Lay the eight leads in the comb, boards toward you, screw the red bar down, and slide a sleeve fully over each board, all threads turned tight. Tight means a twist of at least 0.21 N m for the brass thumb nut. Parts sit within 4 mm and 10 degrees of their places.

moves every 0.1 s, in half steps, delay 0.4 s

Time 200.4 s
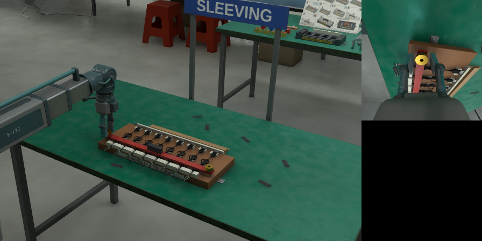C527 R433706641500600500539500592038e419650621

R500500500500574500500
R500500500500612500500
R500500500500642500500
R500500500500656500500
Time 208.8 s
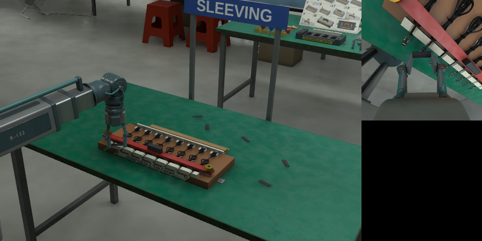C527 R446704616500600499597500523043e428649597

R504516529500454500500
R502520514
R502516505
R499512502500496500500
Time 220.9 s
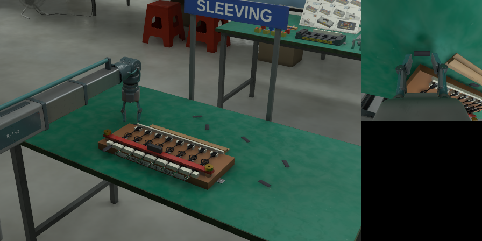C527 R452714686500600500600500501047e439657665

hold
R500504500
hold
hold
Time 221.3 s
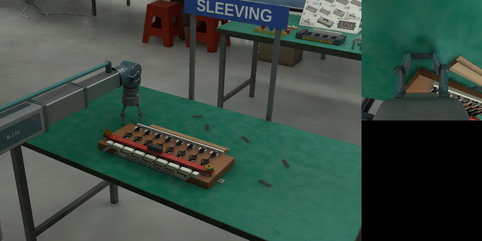C527 R452718686500600500600500499053e439661665

R500500500500500500488
hold
hold
hold
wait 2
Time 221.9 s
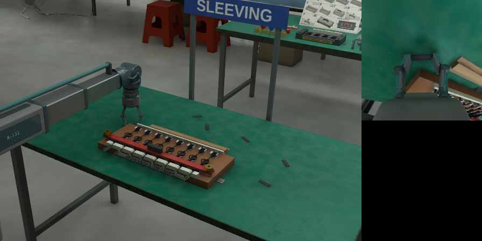C527 R452719686500600500600500498053e439662665

R500496500500500500496
R500488500
R500470491500496500500
R500448478500488500500
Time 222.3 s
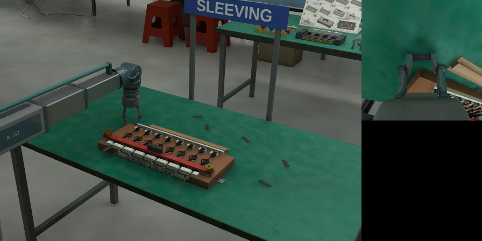C527 R452719686500600500600500498044e439662665

R500434445500474500500
R501430407500456500500
R501436371500438500500
R500446344500426500500
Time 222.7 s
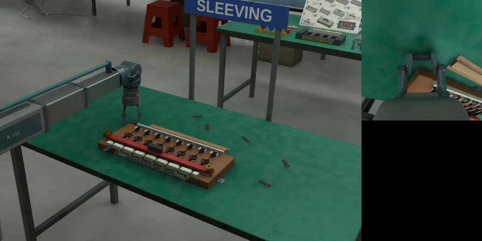C527 R452717685500600500600500499043e439660664

R501458329500418500500
R501472325498414499500
R502486327498416499500
R501498334499420497500
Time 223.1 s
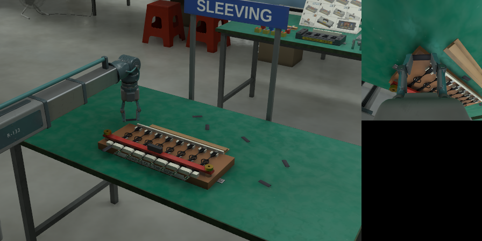C527 R452706671500600500597500523043e439651653

R501508358500430500500
R500516391500446500500
R500522431498464499500
R501524465
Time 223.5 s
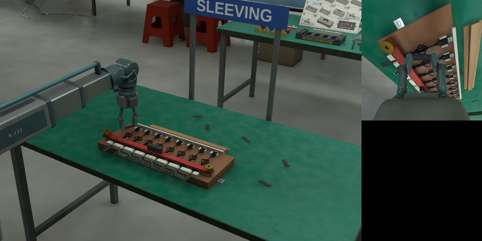C527 R453702644500600500577500563043e437647628

R500520487
R500512496500498500500
hold
R500502500
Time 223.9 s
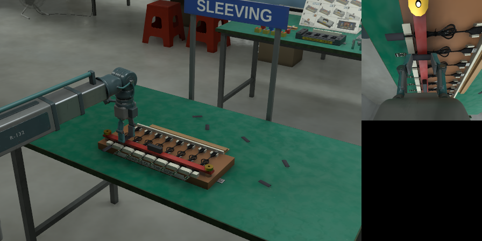C527 R453704627500600500556500583043e436649609

hold
hold
R500500500500500500510
R500500500500500500509
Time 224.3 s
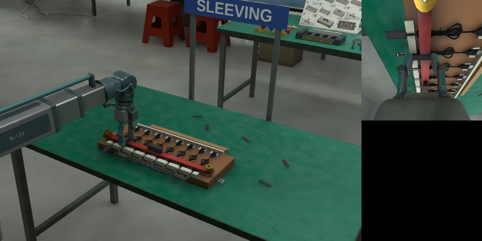C527 R453706626500600500555500584043e435651608

hold
hold
hold
hold
R500496500500502500500
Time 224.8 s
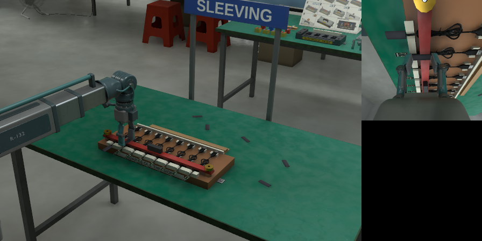C527 R453706626500600500555500584050e436651608

R500490500500504500500
R499486497500520500500
R497486496500544500500
R496490494500576500500
R495492493500606500500
R494494490500628500500
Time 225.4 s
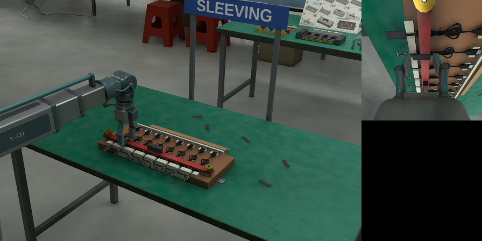C527 R453706626500600500555500583053e436650608

R492496489500640500500
R493498488500642500500
R493502488500640500500
R494504490500624500500
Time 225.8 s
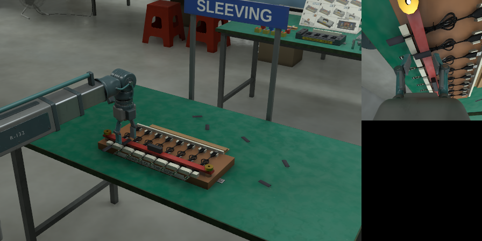C527 R452704625500600500579500561053e435649607

R495506491500600500500
R496510494500568500500
R497518496500540500500
R498522499
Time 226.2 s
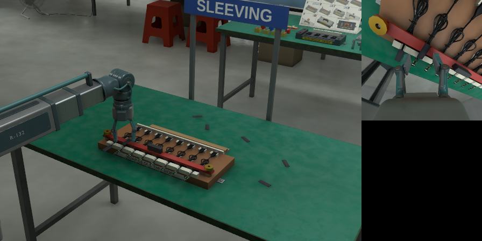C527 R451703623500600500600500490053e434648605

hold
hold
hold
hold
